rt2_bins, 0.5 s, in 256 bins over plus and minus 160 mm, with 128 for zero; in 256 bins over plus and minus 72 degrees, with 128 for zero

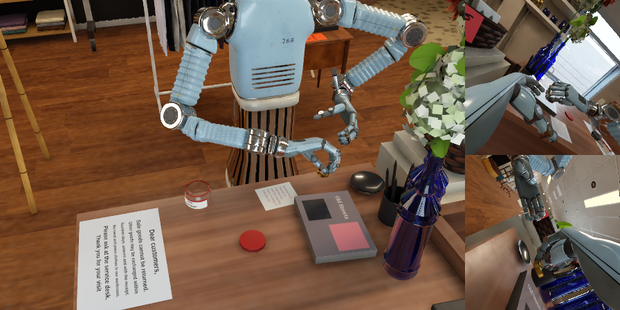R 405 81 94, 45 34 -82, -12 94 32, 0, tips 16 81 126, 25 93 128, 7 93 128, -12 91 122, -28 93 107. L 244 152 132, 25 -95 -20, -97 -26 0, 108, tips 17 -26 127, 25 -152 127, 7 -153 127, -11 -153 122, -27 -154 104. Camera 1380 -442 988, -77 18 -62, 24 97 -2

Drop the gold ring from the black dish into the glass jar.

0 123 36 144 134 132 114 255 129 129 127 128 128 128 128 128 128 128 128 128 128 128 128 128 128 128 128 128 128 0 128 128 128 128 128 128 128 128 128 128 128 128 128 128 128
